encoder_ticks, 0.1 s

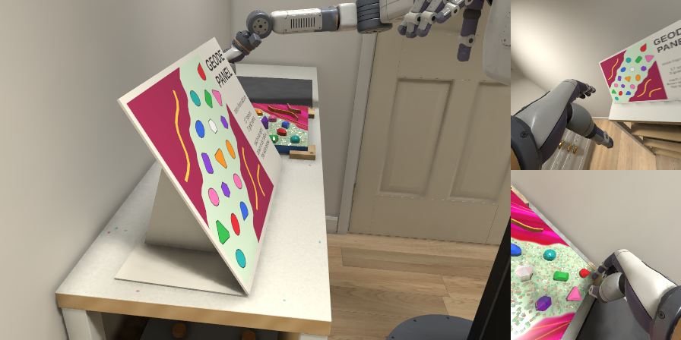R joints -13 70 14 78 70 -47 1, 474 -671 902, 3 -1 -100, 96 -29 4, 4, tips 15 33 124, 15 60 126, 6 44 74, -10 40 66, -21 39 59. L joints 126 17 -97 143 -113 99 -54, 382 22 1162, 34 0 -94, -94 -2 -34, 96, tips 15 12 123, 21 -106 124, 4 -106 125, -13 -107 122, -28 -104 102. Torso joints 739. Base. Camera 832 470 1257, -34 -82 -45, -93 37 2
1897,2840,2205,2933,2845,1518,2056,4,15,33,124,15,60,126,6,44,74,-10,40,66,-21,39,59,3478,2237,942,3670,767,3175,1439,96,15,12,123,21,-106,124,4,-106,125,-13,-107,122,-28,-104,102,739,0,0,2048

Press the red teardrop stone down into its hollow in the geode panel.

1874,2847,2234,2946,2850,1507,2060,4,15,33,124,15,60,126,6,44,74,-10,40,66,-22,39,58,3478,2236,942,3670,767,3175,1439,96,15,12,123,21,-106,124,4,-106,125,-13,-107,122,-28,-104,102,739,0,0,2048
